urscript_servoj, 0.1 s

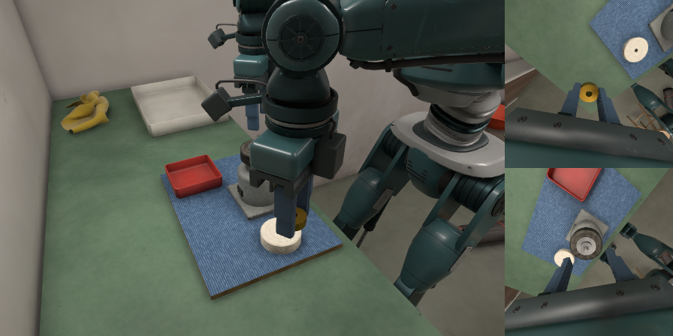R joints 104 20 -94 91 -76 91 -64, 451 -36 208, -2 0 -100, -70 -72 1, 60. L joints 117 37 -117 78 -67 85 159, 541 244 216, 0 -1 -100, -83 -56 0, 29. Torso joints 401. Base. Camera 703 500 489, -33 -76 -56, -91 42 -3
servoj([1.8171, 0.3443, -1.6363, 1.5965, -1.3226, 1.5883, -1.1230]) # right
rq_move(115) # right
servoj([2.0394, 0.6429, -2.0505, 1.3591, -1.1629, 1.4756, 2.7726]) # left
rq_move(188) # left
set_torso([0.401])
set_base([0.000, 0.000, 0.0000])

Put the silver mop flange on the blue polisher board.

servoj([1.8123, 0.3306, -1.6360, 1.5888, -1.3274, 1.5806, -1.1180]) # right
servoj([2.0451, 0.6625, -2.0878, 1.3008, -1.1519, 1.4749, 2.7615]) # left
rq_move(253) # left
set_torso([0.402])
